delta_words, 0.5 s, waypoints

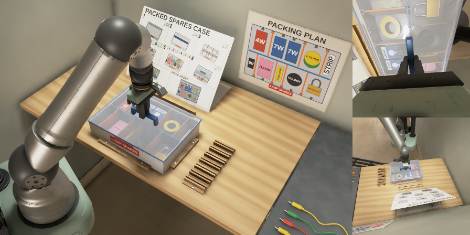R -102 912 956, 0 100 0, -56 0 -83, 16. Base. Camera 1016, 1 70 72, 100 -1 0

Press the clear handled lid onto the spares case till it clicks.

R left 1 down 13 tipaway 0 close 15 B500500500
